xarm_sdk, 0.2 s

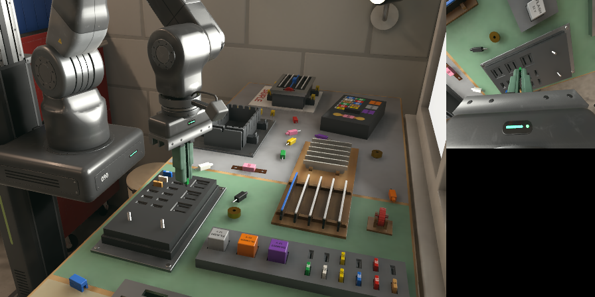R 413 -165 96, 1 0 -100, -33 -94 0, 4. Base. Camera 697 -773 466, -29 85 -43, 95 33 0
arm.set_servo_cartesian([413.3, -164.6, 96.2, -179.9, -0.3, -19.3])
arm.set_gripper_position(29)
base.move(0.0, 0.0, 0.0)

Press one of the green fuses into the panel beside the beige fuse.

arm.set_servo_cartesian([368.0, -155.5, 91.4, -180.0, -0.1, -3.0])
arm.set_gripper_position(0)
base.move(-0.1, -0.1, 0.0)
